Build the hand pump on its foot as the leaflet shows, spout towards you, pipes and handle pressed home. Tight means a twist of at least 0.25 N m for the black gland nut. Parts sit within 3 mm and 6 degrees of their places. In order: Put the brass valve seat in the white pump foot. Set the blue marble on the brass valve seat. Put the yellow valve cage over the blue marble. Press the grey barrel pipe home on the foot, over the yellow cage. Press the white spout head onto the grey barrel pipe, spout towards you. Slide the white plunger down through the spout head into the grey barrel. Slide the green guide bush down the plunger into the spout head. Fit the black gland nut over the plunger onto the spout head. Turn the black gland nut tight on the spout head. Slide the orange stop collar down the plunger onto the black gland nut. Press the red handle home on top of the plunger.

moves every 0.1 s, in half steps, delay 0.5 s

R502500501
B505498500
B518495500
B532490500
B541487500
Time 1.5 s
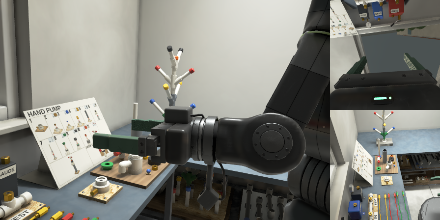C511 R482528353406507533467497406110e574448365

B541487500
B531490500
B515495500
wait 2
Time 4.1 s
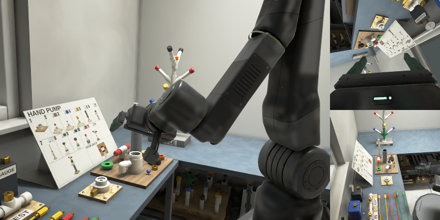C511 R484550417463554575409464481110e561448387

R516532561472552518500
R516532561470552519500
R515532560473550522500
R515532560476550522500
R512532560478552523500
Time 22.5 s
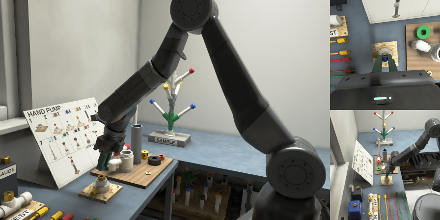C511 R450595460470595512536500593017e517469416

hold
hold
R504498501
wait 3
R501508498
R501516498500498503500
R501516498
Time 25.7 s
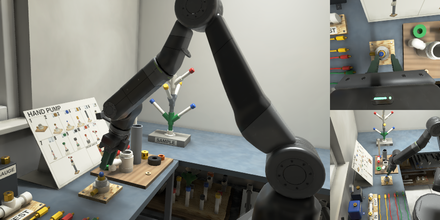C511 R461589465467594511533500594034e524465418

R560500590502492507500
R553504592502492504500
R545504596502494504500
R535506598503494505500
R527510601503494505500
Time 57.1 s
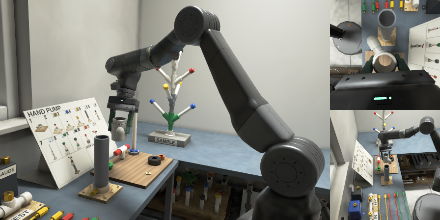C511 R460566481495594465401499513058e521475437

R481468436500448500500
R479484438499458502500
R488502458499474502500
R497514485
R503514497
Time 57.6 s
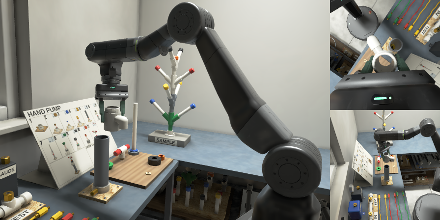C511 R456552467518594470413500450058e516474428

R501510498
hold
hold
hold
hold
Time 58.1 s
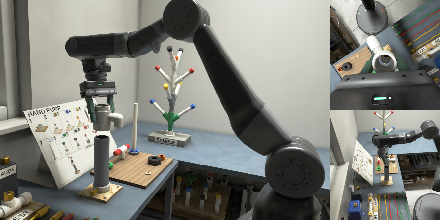C511 R453553458523594473426499433058e514474422

hold
hold
hold
R504498501
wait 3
R504506498500500497500
R504516498
R503516497
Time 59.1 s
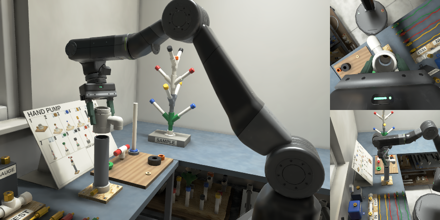C511 R453554458523594473426499433058e513474422

R504512498
R503508500
R503508500
R503508500
R503508500
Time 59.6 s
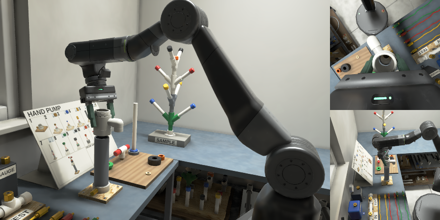C511 R453557457524593473426500433058e512475423

R503510500
R504514498
R504514498
R506510500
R506508500
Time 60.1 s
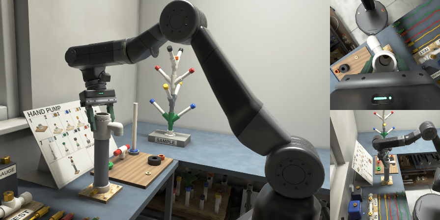C511 R453559458523594474426500433058e512476423

R504508498
R504510498
R505510497
R505516497
R505524497
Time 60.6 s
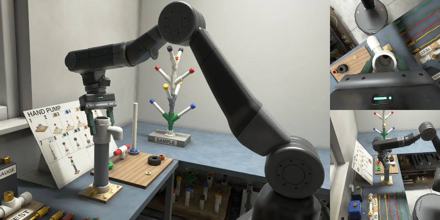C511 R453563458523594473426500433058e511477423

R505530497
R505534497500500497500
R505534497
hold
hold
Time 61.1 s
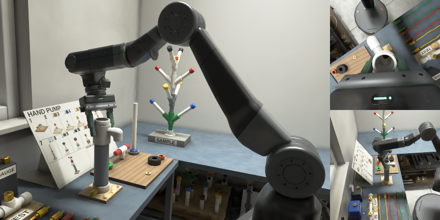C511 R453563458523594474426500433058e511477423

R505520497
R504508498
R504500498
R504494498
hold
hold
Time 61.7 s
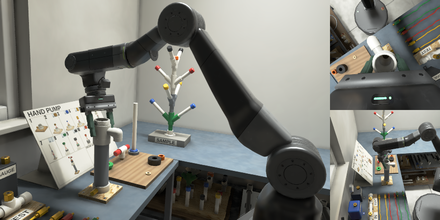C511 R453564458523594474426500433058e510477423

R504494498500500497517
hold
hold
hold
hold
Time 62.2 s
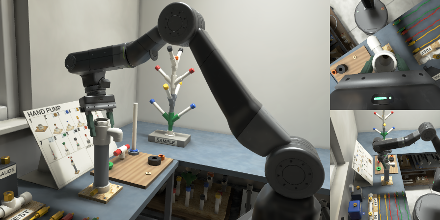C511 R453564458523594474426500433058e511477423

hold
R502490501
R502468501
R503452500
R506446500
R503444505500506500500
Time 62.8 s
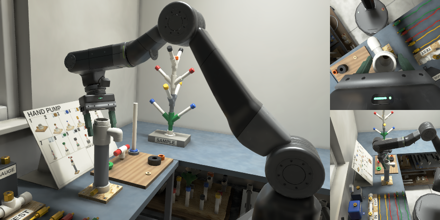C511 R453563457524593474426501433075e511477423

R505440515500516500500
R509446529499532502500
R513458543499550502500
R516474555498560499500
R515484557498562499500
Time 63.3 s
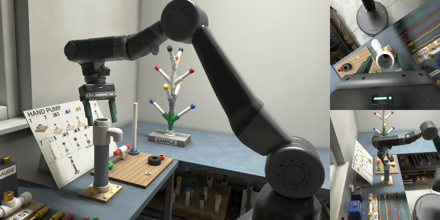C511 R453551458524593473424501435075e513474422

R511490554500564500500
R511490552500564500500
R513494550500562500465
R513496550500562500500
R511496549500564500500
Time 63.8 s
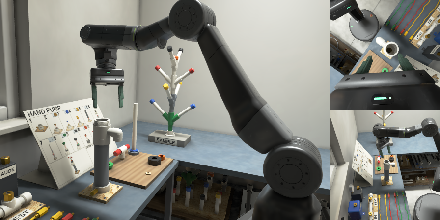C511 R456541472507593464402501481075e519473430

R510496550500564500500
R510498550500562500500
R510498550502562501500
R511498549502564501500
R511498549499564502500
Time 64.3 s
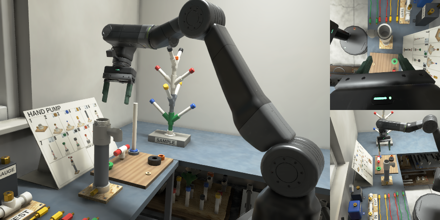C511 R458540484488593465406501535075e526471436

R511500549499562502500
R511500552500562500500
R513498553500564500500
R516500553502564501500
R514500554503564500500
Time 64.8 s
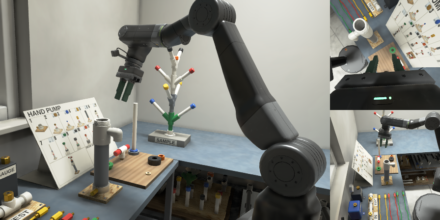C511 R461540500468592479448501586040e533468438

R514500554501564498500
R517502557500562500500
R519502558502562501500
R521504562502564501500
R521504565502564501500
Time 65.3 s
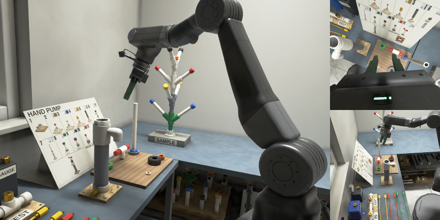C511 R464540515462592502506501600040e537466438

R521506568500558500500
R521510571500550500500
R519514561502534501500
R512514539503516500500
R506510518
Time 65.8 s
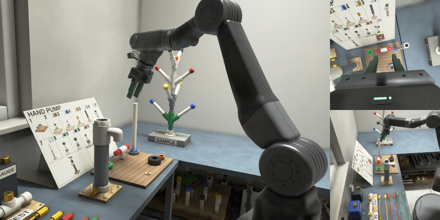C511 R469541533469592523561501579040e536468441

R502506507
R503502503
hold
hold
hold
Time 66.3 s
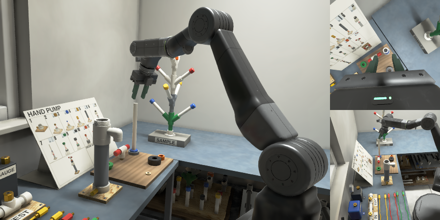C511 R472545544475592530577500564040e533474448

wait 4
R500498497
hold
R500498497
hold
hold
R496516502
R491532508
R487544512
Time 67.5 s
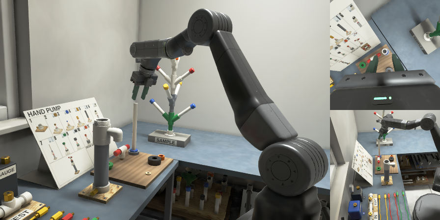C511 R472545545475592530576500564040e533475448

R488544514
R491540511
R492530509500500500500
R495520506
R497514503
R499510502
R499510502
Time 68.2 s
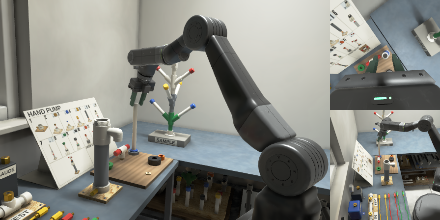C511 R469556548475592530576500564040e529480452

hold
hold
R500498497500500500460
hold
hold
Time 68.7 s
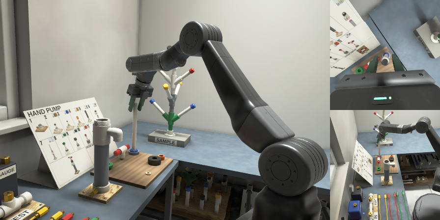C511 R468561550475592529576500564040e527483454

hold
hold
hold
hold
hold
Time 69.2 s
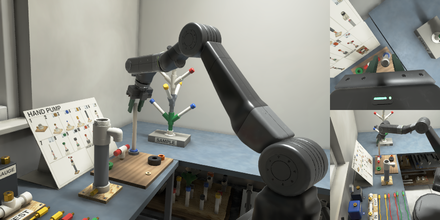C511 R467561550475592529576500564023e527483455

R501480498
R501460498
R499440489500498500500
R498428477500496500500
R494416461502492501500
R490412447502488501500
R488414434500486500500
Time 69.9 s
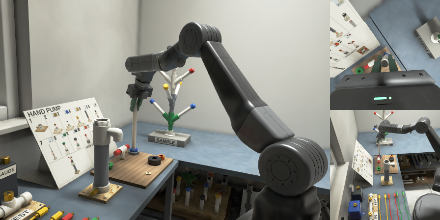C511 R467556550475592529576500565019e527482454

R486422427498486499500
R485426422500484500500
R485430419500484500500
R486434415500484500500
R483438412500482500500
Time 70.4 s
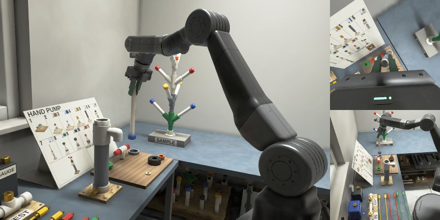C511 R465536538472592528571500571019e531473444

R484442410499482502500
R483446409499482502500
R484448408500484500500
R483450406500484500500
R482452404500484500500
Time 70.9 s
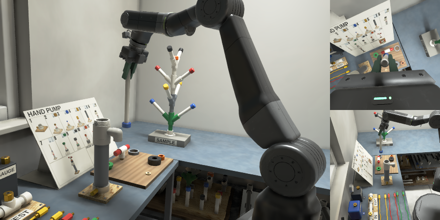C511 R460516513468592523557500582019e537462430

R482454404500484500500
R484456402498486499500
R484458405498488499500
R484464408500490500500
R488470416499492502500
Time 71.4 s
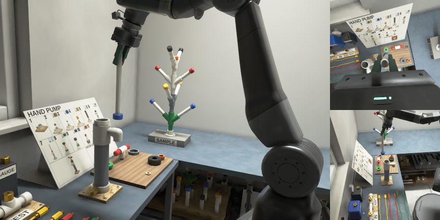C511 R455502488465592517544500590019e543456416

R492484441
R496496468
R499502483
R501500490
hold
